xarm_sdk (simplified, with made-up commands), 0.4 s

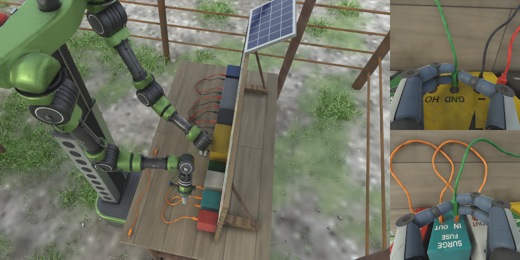R 485 -205 943, 0 10 -100, -8 99 10, 6, tips 0 -12 127, 12 10 131, -12 11 131. L 530 75 902, -1 2 -100, 7 100 2, 5, tips 0 13 127, 12 -9 130, -12 -11 131. Base. Camera 617 -686 2248, -10 55 -83, 98 19 0
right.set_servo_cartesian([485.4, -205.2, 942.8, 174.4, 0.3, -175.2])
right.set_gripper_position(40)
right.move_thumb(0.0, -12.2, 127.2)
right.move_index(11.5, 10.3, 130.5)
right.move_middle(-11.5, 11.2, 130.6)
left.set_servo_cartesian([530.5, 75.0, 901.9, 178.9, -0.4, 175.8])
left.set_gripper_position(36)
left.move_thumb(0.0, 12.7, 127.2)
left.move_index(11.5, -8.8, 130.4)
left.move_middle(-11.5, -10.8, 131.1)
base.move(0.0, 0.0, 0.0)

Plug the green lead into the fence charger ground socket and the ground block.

right.set_servo_cartesian([485.4, -205.1, 942.8, 174.4, 0.3, -175.2])
right.set_gripper_position(0)
right.move_thumb(0.0, -5.0, 123.8)
right.move_index(11.5, 3.3, 126.9)
right.move_middle(-11.5, 2.5, 125.7)
left.set_servo_cartesian([535.6, 74.2, 902.2, 178.9, -0.3, 175.7])
left.set_gripper_position(0)
left.move_thumb(0.0, 5.8, 123.4)
left.move_index(11.5, -1.7, 126.3)
left.move_middle(-11.5, -2.3, 125.9)
